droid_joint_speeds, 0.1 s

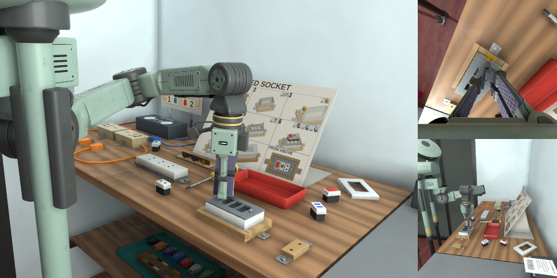R joints -8 96 75 127 76 98 140, 431 -304 62, 0 1 -100, 99 15 0, 8. Torso joints 584. Base. Camera -281 -521 384, 91 33 -27, 35 -94 4

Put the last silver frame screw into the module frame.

[0.05, -0.16, -0.08, 0.01, 0.07, 0.17, 1.75, 0.96, 0.001, 0.000, 0.000, 0.00]
